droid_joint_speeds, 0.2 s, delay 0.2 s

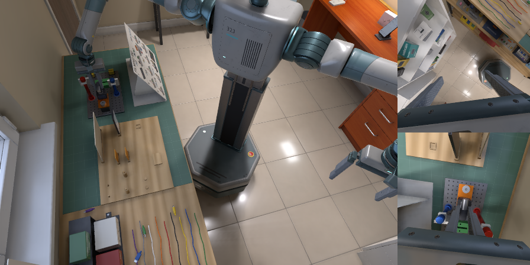R joints 43 96 -78 102 -93 55 -37, 347 -666 909, 0 0 -100, 70 -72 0, 22. L joints 146 84 -130 113 101 -102 29, 433 532 1218, 0 0 -100, 0 -100 0, 128. Torso joints 835. Base. Camera 930 214 1928, -49 -23 -84, -48 87 5

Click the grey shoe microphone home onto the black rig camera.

[-0.03, -0.04, -0.02, -0.03, -0.02, -0.05, 0.01, 0.90, 0.00, 0.00, 0.00, 0.00, 0.00, 0.00, 0.00, 0.00, 0.000, 0.000, 0.000, 0.00]
